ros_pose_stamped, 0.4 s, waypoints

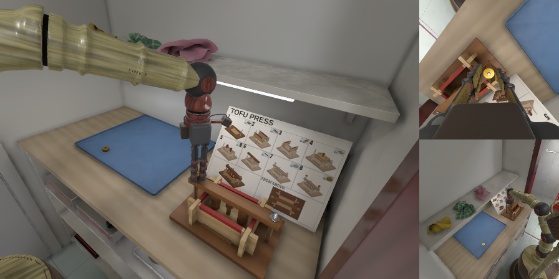R 593 -148 148, -1 -1 -100, 50 86 -1, 37. Base. Camera 263 -484 554, 64 56 -52, 69 -72 6
pose: {position: {x: 0.5928, y: -0.1478, z: 0.1482}, orientation: {x: -0.261, y: -0.965, z: 0.004, w: 0.002}}
gripper: {position: 0.0371}
base: {forward: 0.0000, left: 0.0000, turn_left: 0.000}

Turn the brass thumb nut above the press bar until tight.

pose: {position: {x: 0.5930, y: -0.1475, z: 0.1486}, orientation: {x: -0.472, y: -0.881, z: 0.005, w: 0.000}}
gripper: {position: 0.0231}
base: {forward: 0.0002, left: -0.0001, turn_left: 0.000}
